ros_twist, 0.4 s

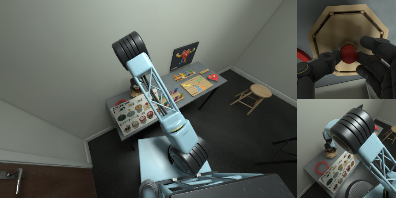R 744 213 107, -1 1 -100, 6 -100 -1, 22, tips 0 -19 176, 30 32 178, 0 26 177, -30 31 178. Camera 14 194 917, 59 -8 -81, -14 -99 0

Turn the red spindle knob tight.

twist: {linear: {x: 0.005, y: 0.003, z: 0.000}, angular: {x: 0.03, y: 0.00, z: -1.68}}
gripper: {position: 0.007}
thumb: {thumb_x: 0.000, thumb_y: 0.000, thumb_z: 0.000}
index: {index_x: 0.000, index_y: 0.000, index_z: 0.000}
middle: {middle_x: 0.000, middle_y: 0.000, middle_z: 0.000}
ring: {ring_x: 0.000, ring_y: 0.000, ring_z: 0.000}
